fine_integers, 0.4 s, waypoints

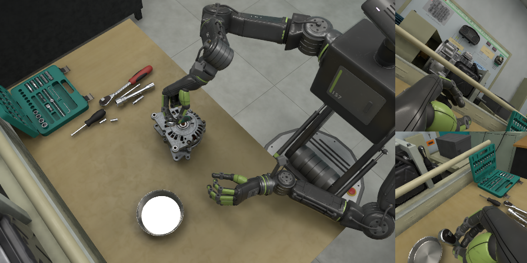R 566 -274 1045, 50 46 -74, 52 -84 -17, 3, tips 14 37 123, 23 56 125, 2 55 125, -10 43 56, -22 42 51. L 554 -110 889, 45 -89 -5, -83 -39 -40, 18, tips 15 -34 125, 21 -59 112, 4 -75 123, -12 -73 118, -27 -65 104. Camera 855 181 1968, -30 -37 -88, -76 65 -1
56592,-27392,104486,-25648,-6338,-9074,347,1371,3694,12346,2303,5612,12468,233,5470,12506,-1001,4321,5607,-2179,4156,5064,55387,-10998,88897,14385,-13644,17803,1797,1503,-3399,12450,2129,-5862,11177,447,-7530,12325,-1221,-7337,11836,-2747,-6514,10435

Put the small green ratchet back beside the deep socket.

56434,-37589,100719,-28991,-2739,-4974,0,1811,6521,11034,2099,4323,11906,529,3873,11575,-1024,4268,5569,-2123,4113,5148,54812,-11977,88562,12463,-17481,18122,2150,1511,-3438,12426,2130,-6430,11748,449,-7655,12433,-1223,-7804,12191,-2749,-7139,10726
